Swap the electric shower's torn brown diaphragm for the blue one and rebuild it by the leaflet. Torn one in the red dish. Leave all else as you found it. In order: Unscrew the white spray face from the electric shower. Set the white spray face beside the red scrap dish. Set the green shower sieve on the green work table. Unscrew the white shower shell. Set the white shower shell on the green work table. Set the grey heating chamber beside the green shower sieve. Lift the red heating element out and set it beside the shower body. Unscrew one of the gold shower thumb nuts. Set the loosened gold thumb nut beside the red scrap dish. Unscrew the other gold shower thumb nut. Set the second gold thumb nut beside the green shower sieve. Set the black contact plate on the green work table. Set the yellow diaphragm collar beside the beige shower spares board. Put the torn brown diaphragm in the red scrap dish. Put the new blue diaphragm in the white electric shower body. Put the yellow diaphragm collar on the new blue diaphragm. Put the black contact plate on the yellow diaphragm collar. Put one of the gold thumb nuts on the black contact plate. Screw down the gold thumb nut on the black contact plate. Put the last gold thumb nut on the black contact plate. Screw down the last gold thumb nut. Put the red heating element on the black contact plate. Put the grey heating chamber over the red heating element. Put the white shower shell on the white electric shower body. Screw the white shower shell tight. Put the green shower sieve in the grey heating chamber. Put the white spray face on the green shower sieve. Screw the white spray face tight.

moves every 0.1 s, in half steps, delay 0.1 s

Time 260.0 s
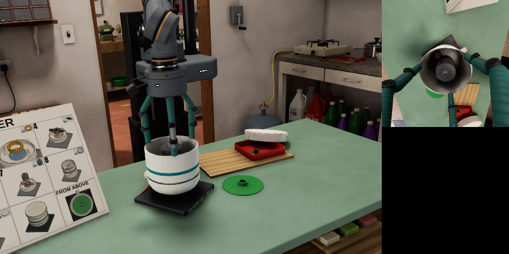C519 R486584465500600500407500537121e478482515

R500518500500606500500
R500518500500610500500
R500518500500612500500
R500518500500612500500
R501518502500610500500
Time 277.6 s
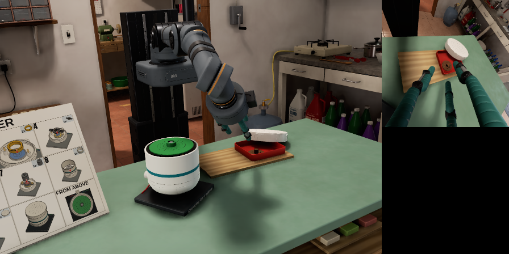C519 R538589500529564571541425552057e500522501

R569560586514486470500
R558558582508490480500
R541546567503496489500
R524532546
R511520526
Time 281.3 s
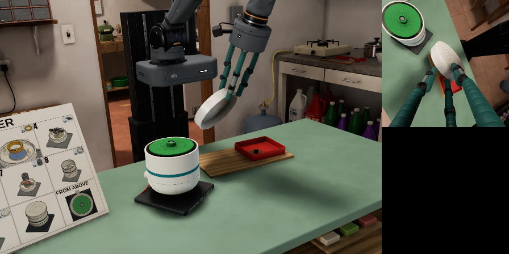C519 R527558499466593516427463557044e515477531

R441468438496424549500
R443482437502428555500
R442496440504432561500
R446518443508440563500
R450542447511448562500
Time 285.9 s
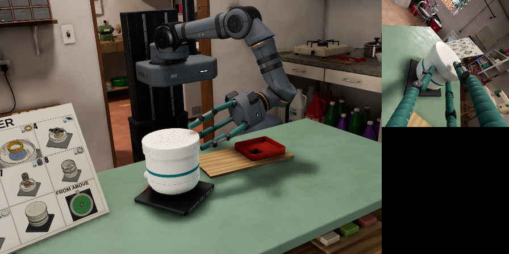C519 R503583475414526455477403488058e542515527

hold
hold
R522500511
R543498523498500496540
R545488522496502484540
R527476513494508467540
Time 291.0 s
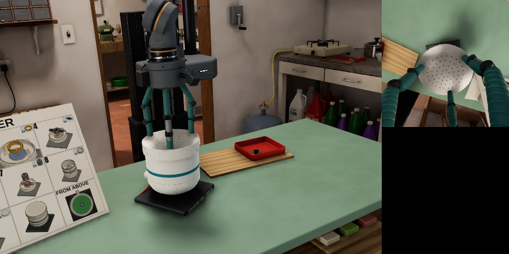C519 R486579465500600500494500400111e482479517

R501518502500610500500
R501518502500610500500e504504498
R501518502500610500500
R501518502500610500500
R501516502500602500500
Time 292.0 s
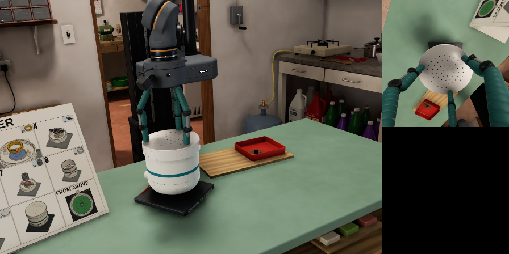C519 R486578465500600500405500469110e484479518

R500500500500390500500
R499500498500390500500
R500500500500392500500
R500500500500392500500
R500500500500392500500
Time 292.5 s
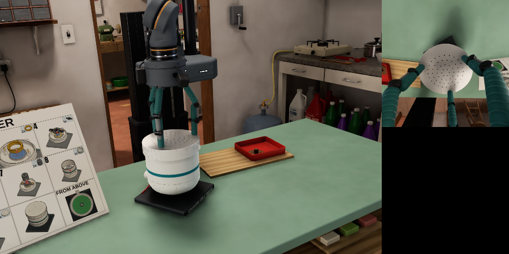C519 R486578465500600500480500402110e482479518

R500500500502392499500
R500500500502392499500
R499500498499392498500
R500500500499392498500
R500500500500390500500
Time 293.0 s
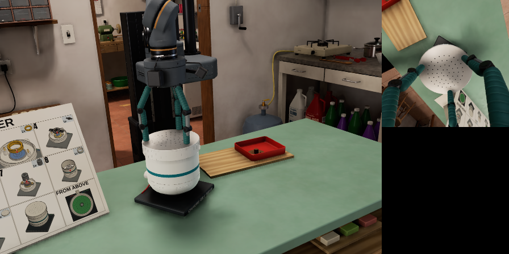C519 R486578465500600499574499433110e480479518

R500500500500392500500
R500500500500392500500
R500500500500392500500
R500500500501392502500
R500500500501390502500e487510497
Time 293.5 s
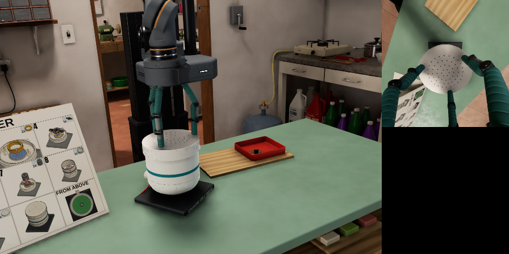C519 R486578465500600499595500531110e478479518

R500500500502392499500
R497500499502392499500
R500500500500392500500
R503500501500398500500
R500500500500438500500
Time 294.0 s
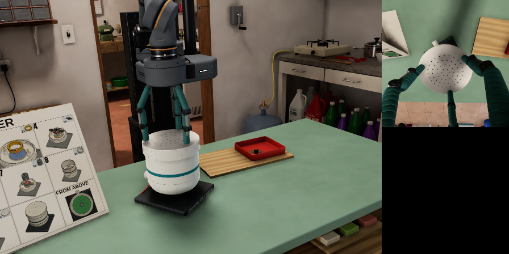C519 R486578465500600500521500598110e476481518

R497500499500480500500
hold
hold
R502510499
R502518499
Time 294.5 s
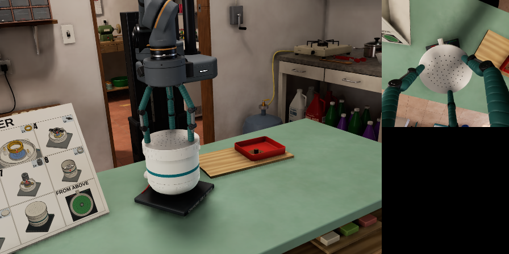C519 R486577465500600500503500600110e476481518

R500518500
R500518500500506500500
R500518500500544500500
R500518500500584500500
R500518500500602500500
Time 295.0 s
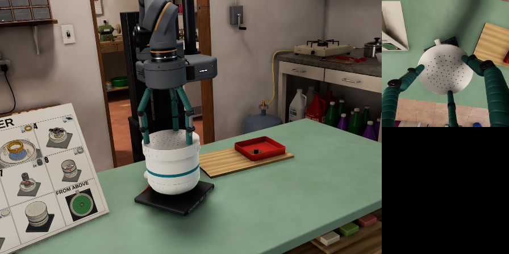C519 R486579465500600500526500597111e476482517

R500518500500606500500
R500518500500606500500
R500518500500606500500
R500518500500606500500
R500518500500606500500
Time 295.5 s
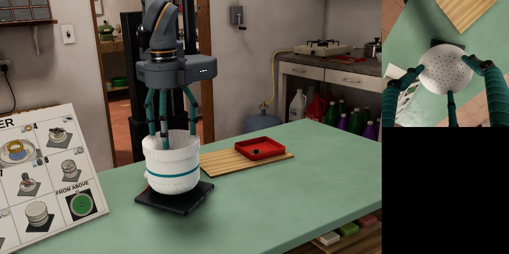C519 R486579465500600500595500530111e478481517

R500518500500604500500
R500518500500604500500
R500518500500606500500
R500518500500606500500
R500518500500604500500
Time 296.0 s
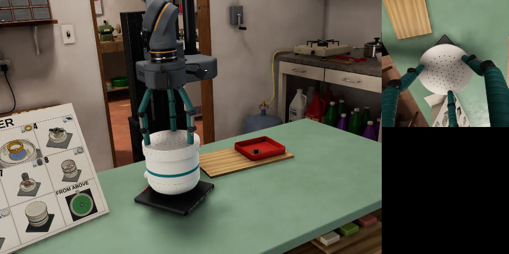C519 R486579465500600500576500435111e480480517

R500518500500604500500e501504497
R500518500500606500500
R500518500500600500500
R502518499500576500500
R502518499500550500500
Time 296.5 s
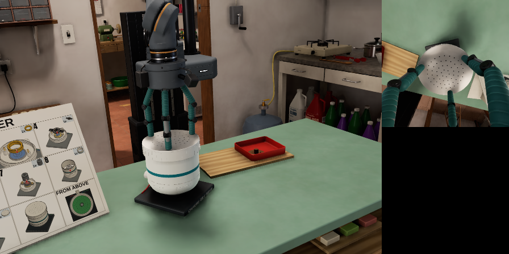C519 R486579465500600500491500400111e481480517

R500518500500538500500
R500518500500536500500
R500518500500536500500
R500518500500538500500
R500518500500538500500
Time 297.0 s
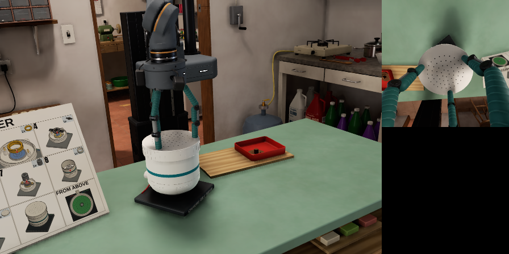C519 R486579465500600500459500409111e482480517

R500518500500538500500
R500502496500500500500
hold
R501504497
hold
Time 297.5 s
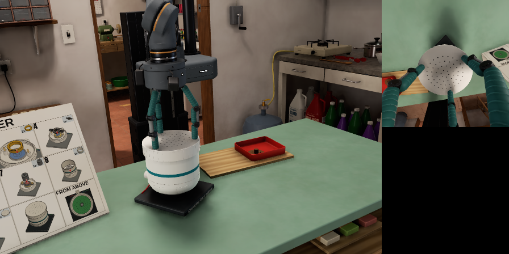C519 R486579465500600500448500415110e482479517

hold
R502500499500502500518
R502478499
R500450500500500500500
R498434501
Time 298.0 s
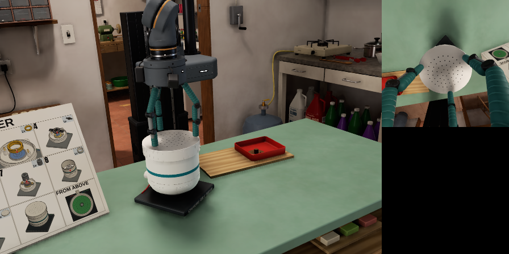C519 R486576464500600500447500415118e482479518

R498432501
R500448500
R500470500
R500488500
hold
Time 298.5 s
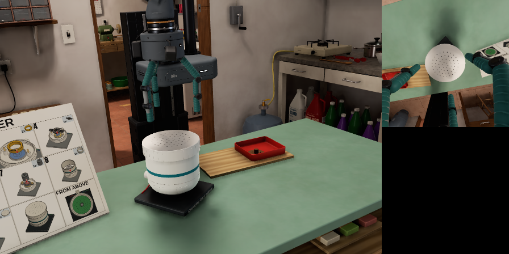C519 R486562465500600500447500415128e482475522

hold
hold
hold
hold
hold
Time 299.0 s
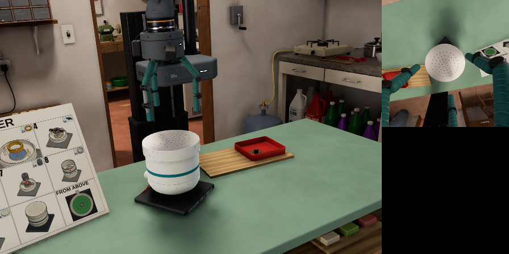C519 R486562465500600500447500415128e482475522

hold
hold
hold
hold
hold
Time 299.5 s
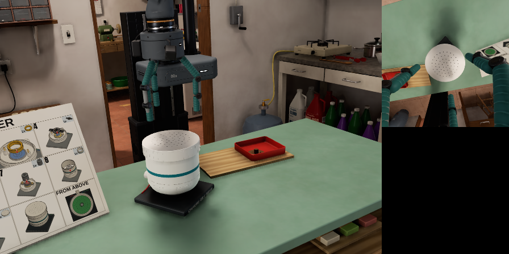C519 R486562465500600500447500415128e482475522

done
